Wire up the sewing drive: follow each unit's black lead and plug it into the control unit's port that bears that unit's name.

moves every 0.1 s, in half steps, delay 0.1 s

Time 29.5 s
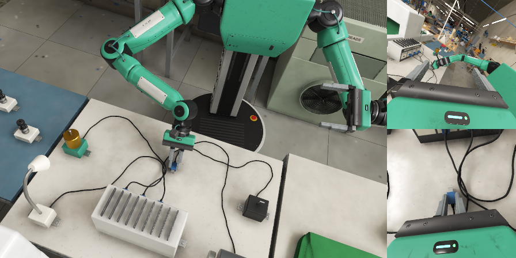C554 R509745382489578438402500518019e447701481 L610655392402507516512465593110e692716444

R504442474500504500500
R510440451500506502500
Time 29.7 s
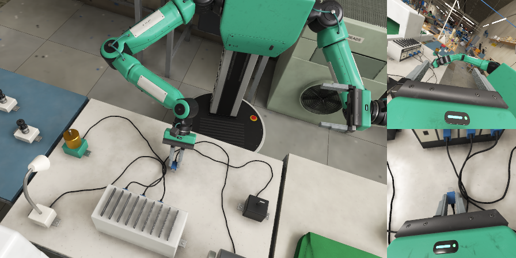C554 R509740381489578438402500519019e448700479 L610655392402507516512465593110e692716444

R516448432500506502500
R520462416498506500500
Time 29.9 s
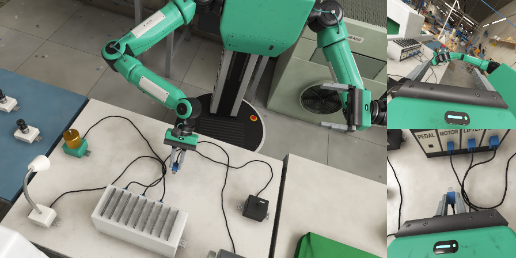C554 R510734375487578439402500521019e450699475 L610655392402507516512465593110e692716444

R521476410498508500500e557488431
R522492406498508500500e564492432
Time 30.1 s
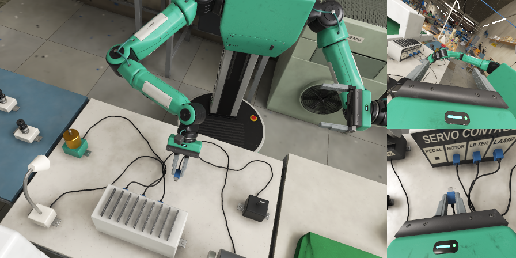C554 R512731365486578439403500523019e455698468 L610656392401507516512465593110e692716444

R520506408500506500500
R510518419500506500500
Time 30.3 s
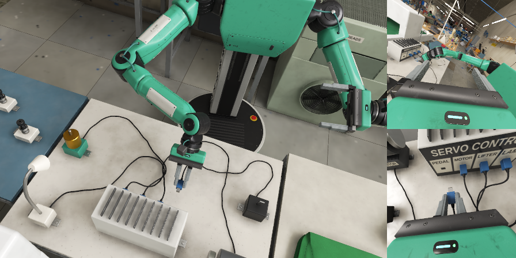C554 R515730355484578440403500526019e461697461 L610655392402507516512465593110e692716444

R501520433498506500500
R494518454498506500500
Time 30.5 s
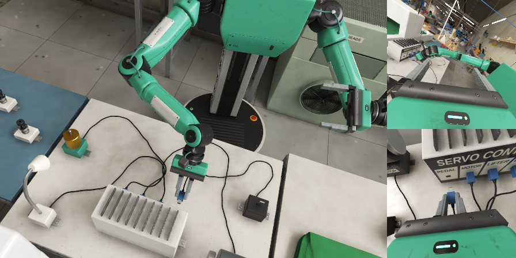C554 R515733347482578440404500528019e468697455 L611656392401507516512465593110e693716444

R492512474
R496504489
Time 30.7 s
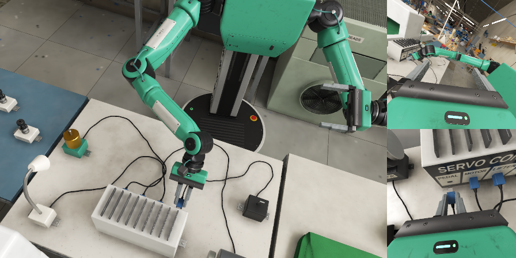C554 R515734342481578440405500530019e472697453 L611656392402507516512465593110e693716444

hold
hold
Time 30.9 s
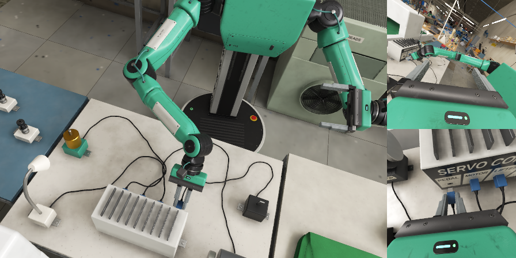C554 R515735341481578440405500530019e473697452 L611655392402507516512465593110e693716444

hold
R496500497500502500500
R495500493
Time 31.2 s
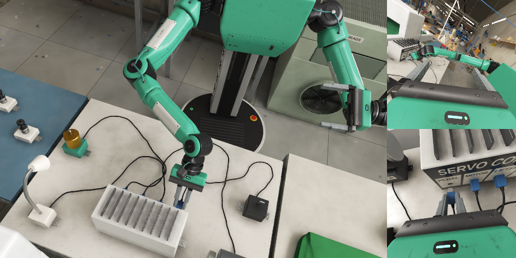C554 R515735341481578440405500530019e473697452 L611656392401507516512465593110e693716444

R494498489500502500500
R496498489
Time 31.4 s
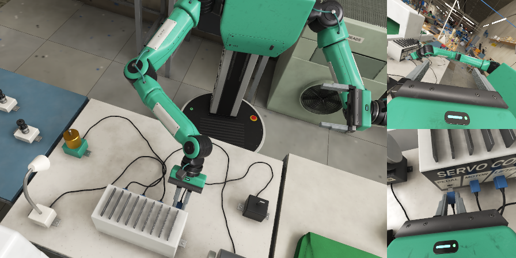C554 R514735340481578440405500531019e474697452 L611656392401507516512465593110e693716444

R496498489
R496498489
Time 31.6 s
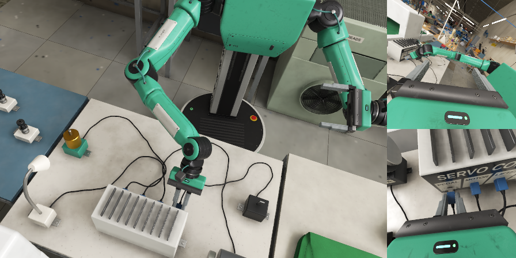C554 R513735339481578441405500531019e474697451 L611656392401507516512465593110e693716444

R496498489
R494498485
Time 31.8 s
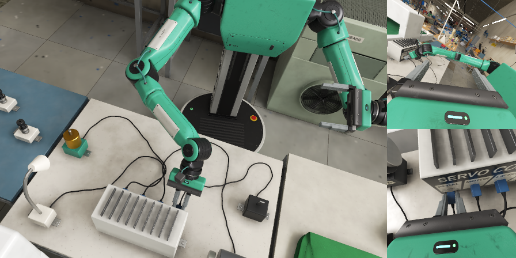C554 R513735338481578441405500531019e475697450 L611655392401507516512465593110e693716444

R493498483
R491498480
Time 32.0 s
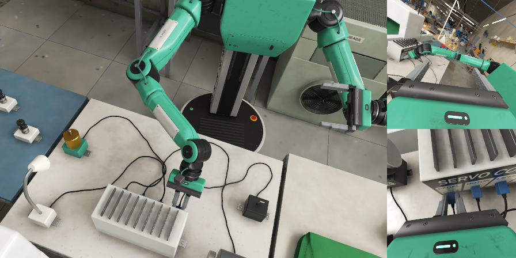C554 R513735336481579441405500531019e476696449 L611655392402507516512465593110e692716444

R490498476
R491498480
